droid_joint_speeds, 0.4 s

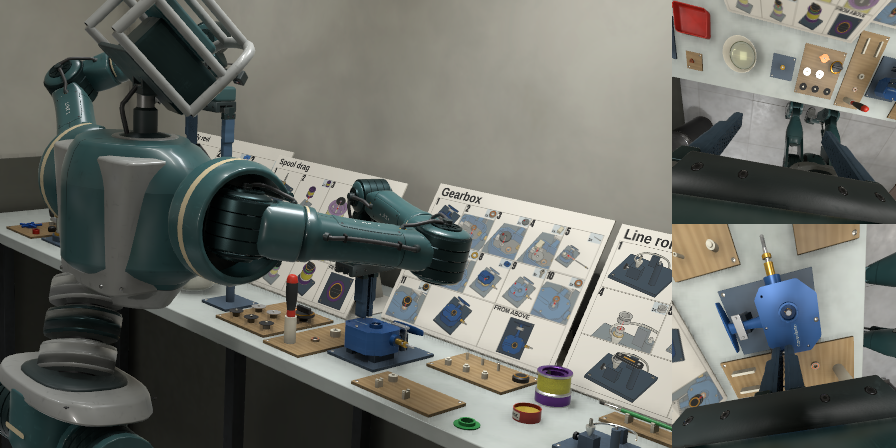R joints 80 27 -81 100 -98 95 -19, 443 -71 878, 1 1 -100, -100 -2 -1, 4. L joints 144 62 -106 113 -54 109 -126, 330 276 1131, 0 0 -100, 0 -100 0, 110. Torso joints 328. Base. Camera -811 -1435 1416, 64 74 -20, 76 -64 5

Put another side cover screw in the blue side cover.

[-0.01, 0.00, -0.01, 0.00, -0.01, -0.01, 0.00, 1.00, 0.00, 0.00, 0.00, 0.00, 0.00, 0.00, 0.00, 0.00, 0.000, 0.000, 0.000, 0.000]
